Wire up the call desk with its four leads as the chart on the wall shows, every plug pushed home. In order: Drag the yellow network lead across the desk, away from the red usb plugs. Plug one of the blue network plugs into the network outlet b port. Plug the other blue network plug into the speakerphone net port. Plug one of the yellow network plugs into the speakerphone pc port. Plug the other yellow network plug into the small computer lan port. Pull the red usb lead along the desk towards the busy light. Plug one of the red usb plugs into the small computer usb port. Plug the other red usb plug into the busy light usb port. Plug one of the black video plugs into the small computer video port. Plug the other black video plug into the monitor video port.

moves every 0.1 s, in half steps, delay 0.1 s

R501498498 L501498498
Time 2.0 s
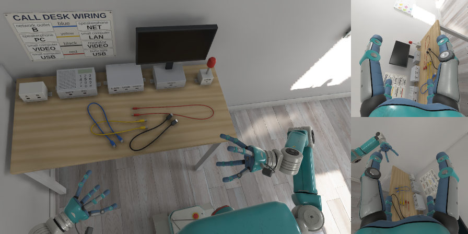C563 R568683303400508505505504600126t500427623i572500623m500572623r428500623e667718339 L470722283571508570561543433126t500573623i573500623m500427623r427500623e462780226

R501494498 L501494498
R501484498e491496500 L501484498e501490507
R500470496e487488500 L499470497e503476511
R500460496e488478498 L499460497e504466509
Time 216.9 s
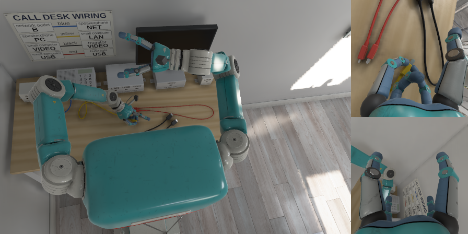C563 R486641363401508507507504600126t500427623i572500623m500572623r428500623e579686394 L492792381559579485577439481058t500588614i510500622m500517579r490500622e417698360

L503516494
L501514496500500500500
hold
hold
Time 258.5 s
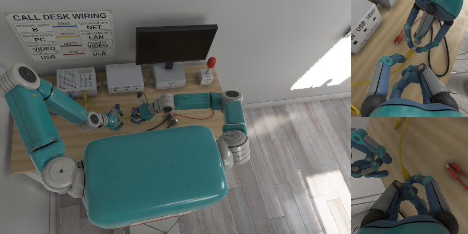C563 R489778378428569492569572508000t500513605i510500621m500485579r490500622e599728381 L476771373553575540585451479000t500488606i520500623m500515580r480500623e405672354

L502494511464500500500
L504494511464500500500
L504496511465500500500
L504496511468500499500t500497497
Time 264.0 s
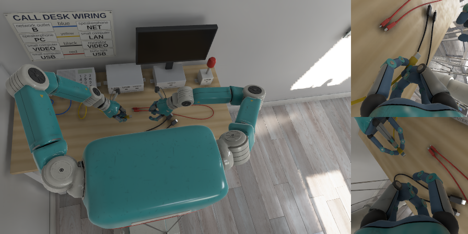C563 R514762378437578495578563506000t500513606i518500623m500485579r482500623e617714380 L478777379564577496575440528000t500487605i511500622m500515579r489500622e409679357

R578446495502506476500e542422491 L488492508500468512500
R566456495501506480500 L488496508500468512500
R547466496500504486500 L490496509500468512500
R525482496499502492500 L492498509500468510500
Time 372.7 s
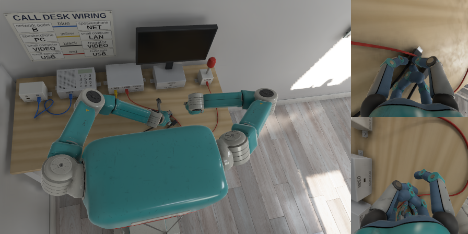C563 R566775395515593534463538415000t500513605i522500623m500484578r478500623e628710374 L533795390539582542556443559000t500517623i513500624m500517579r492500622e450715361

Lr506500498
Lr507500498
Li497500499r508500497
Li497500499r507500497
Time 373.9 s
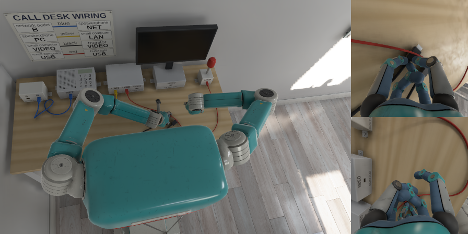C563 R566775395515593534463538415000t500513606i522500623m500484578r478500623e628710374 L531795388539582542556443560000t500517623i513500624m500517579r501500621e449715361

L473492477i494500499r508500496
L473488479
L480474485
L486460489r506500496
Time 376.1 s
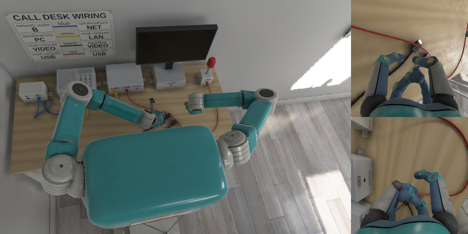C563 R566775395515593534463538415000t500513605i522500623m500484578r478500623e628709374 L525786384540582542556442560000t500517623i524500623m500517579r481500623e439708363

L528534525503500497500e526538489
L526526524
L520516522502500499500
L514510518
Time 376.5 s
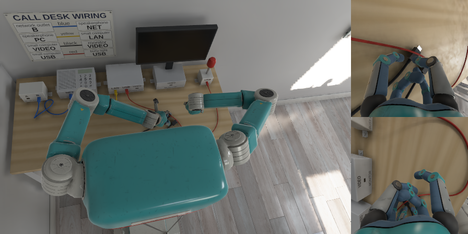C563 R566775395515593534463538415000t500513606i522500623m500484578r478500623e628709374 L530793389541580544554440559000t500517623i524500623m500517579r480500623e445715361

L509508511
L505508507502500499500
L499508503503500497500
L498504501
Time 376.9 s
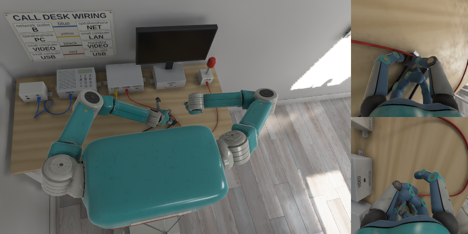C563 R566775395515593534463538415000t500513605i522500623m500484578r478500623e628710374 L533795392541580544554440558000t500517623i524500623m500517579r480500623e448717360

Li500500501
hold
Li501500502
Li501500503
L500500500i502500503
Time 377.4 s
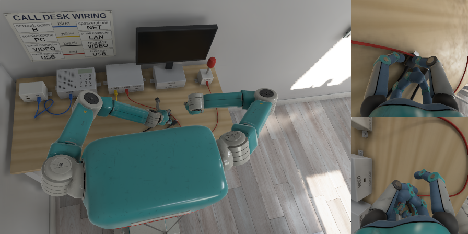C563 R566775395515593534463538415000t500513606i522500623m500484577r478500623e628710374 L532796392542578545553438557000t500517623i522500623m500517579r480500623e448718360

L500498500i503500503
Li505500502
Li506500500
Li507500499
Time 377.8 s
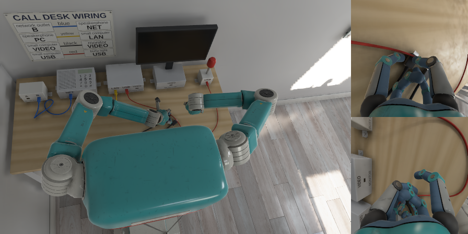C563 R566775395515593534463538415000t500513605i522500623m500484578r478500623e628710374 L532795392542579545553438558000t500517623i522500624m500517579r480500623e448717360

Li508500498
Li507500497
Li504500498
Li489500501r514500498
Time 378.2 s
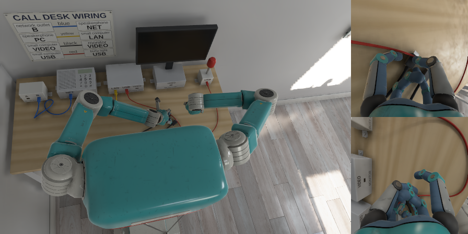C563 R566775395515593534463538415000t500513605i522500623m500484578r478500623e628710374 L532796392542579545553438558000t500517623i529500622m500517579r480500623e448717360

Li489500502r515500497
Lr515500496
Li489500501r515500494
Li489500501r517500492
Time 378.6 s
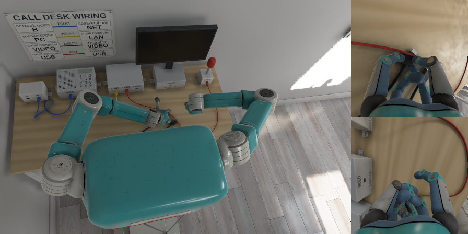C563 R566775395515593534463538415000t500513606i522500623m500484578r478500623e628709374 L532795393542579545553438558000t500517623i522500624m500517579r491500622e447717360

Lr517500491
Li485500497
Li483500495
Lr514500492
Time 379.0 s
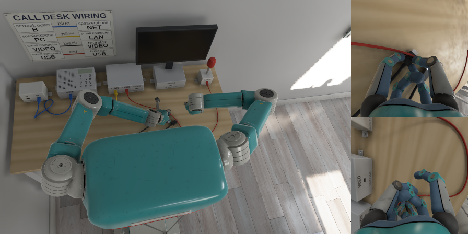C563 R566775395515593534463538415000t500513605i522500623m500484578r478500623e628709374 L532795392542579545553438558000t500517623i523500627m500517579r494500622e447717360

hold
Lr514500491
hold
hold
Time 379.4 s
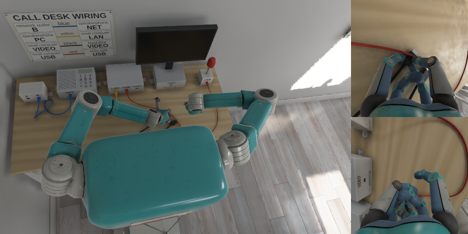C563 R566775395515593534463538415000t500513606i522500623m500484578r478500623e628710374 L532795392542579546553438558000t500517623i522500627m500517579r493500622e447717360

L498500496
L494496492i483499495
L485496487
L478494479
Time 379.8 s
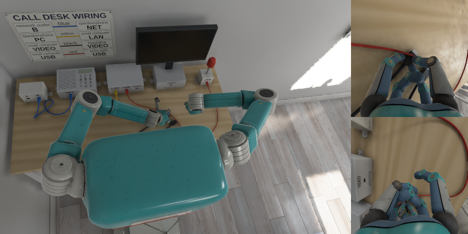C563 R566775395515593534463538415000t500513605i522500623m500484578r478500623e628710374 L531795391542579545553438558000t500517623i523500628m500517579r494500622e447717361

L475490478i483500495
L476484480i483500496r513500492
L481468486
L488454492i483500496r512500493
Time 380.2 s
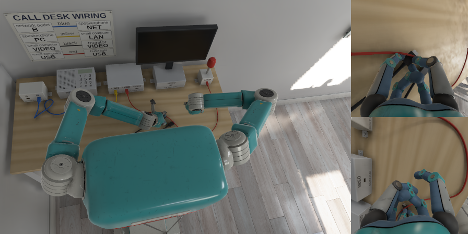C563 R566775395515593534463538415000t500513605i522500623m500484578r478500623e628710374 L526792387542579545553438558000t500517623i523500630m500517579r495500621e441716361

L492454497r511500493
L495460498
L497474499
hold
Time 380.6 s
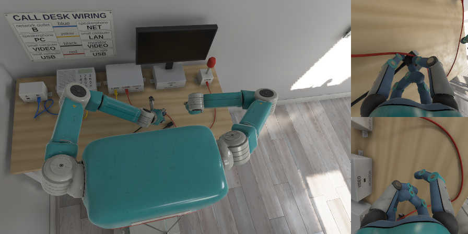C563 R566775395515593534463538415000t500513606i522500623m500484578r478500623e628709374 L524783387542579545553438558000t500517623i523500630m500517579r495500621e437710363

hold
hold
Lt500510500
L501498497t500527500i484500496
Lt500538502
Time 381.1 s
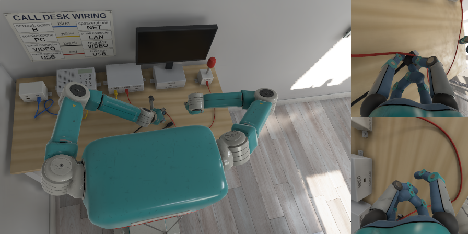C563 R566775395515593534463538415000t500513605i522500623m500484578r478500623e628710374 L524783387542579545553438558000t500518623i523500630m500517579r495500621e437709363

Lt500539499
Lt500534494i484500496
Lt500528492
Lt500520493
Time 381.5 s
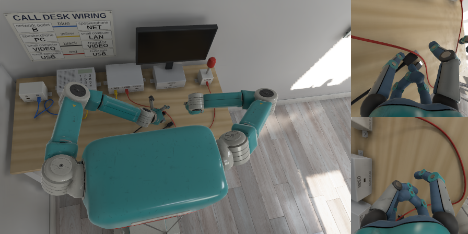C563 R566775395515593534463538415000t500513605i522500623m500484578r478500623e628710374 L524783387542579545553438558032t500562623i524500631m500517579r495500621e437709363

Lt500513496i484500497
Lt500510496r510500494
Lt500509496
Lt500510494
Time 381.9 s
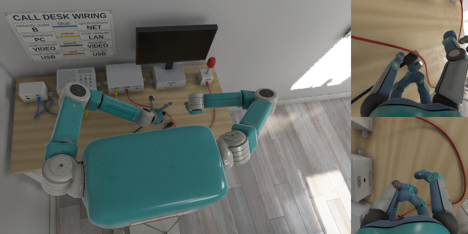C563 R566775395515593534463538415000t500513606i522500623m500484577r478500623e628710374 L524783387542579545553438558053t500584616i524500632m500517579r496500621e437709363

hold
L499498498499500503500
L497498497494500511500
L493500494489500520500
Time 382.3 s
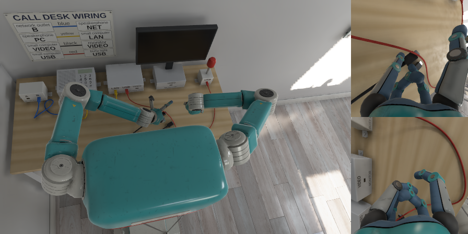C563 R566775395515593534463538415000t500513605i522500623m500484578r478500623e628710374 L524783387542579545554439558063t500593611i523500632m500517579r495500621e437708363

L493502494485500526500
L492504492482500528500
L490504491482500528500
L490504491482500530500
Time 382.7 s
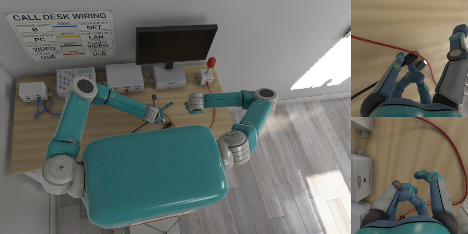C563 R566775395515593534463538415000t500513605i522500623m500484578r478500623e628710374 L522785386527590536563456564063t500593610i523500632m500517579r495500621e445701365

L492502492482500528500
L495502493484500522500
L496500495490500513500
L498498496
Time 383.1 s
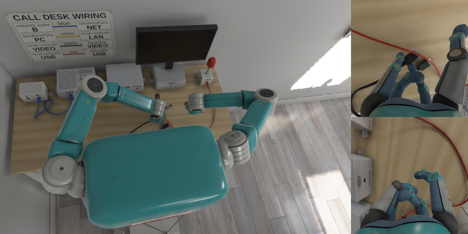C563 R566775395515593534463538415000t500513606i522500623m500484578r478500623e628710374 L520786384508597524569478568063t500593610i523500632m500517579r495500621e454697365

hold
hold
Le496516500
Le481538497
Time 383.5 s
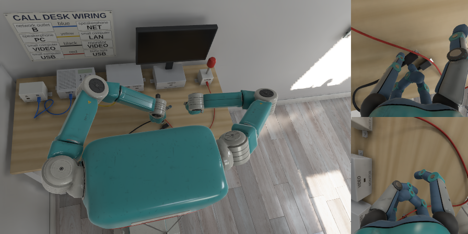C563 R566775395515593534463538415000t500513605i522500623m500484578r478500623e628710374 L520786384506597522570480569063t500593610i523500632m500517579r495500621e454697365

Le475556493
Le475560489
L500496500e478560485
Le485558485
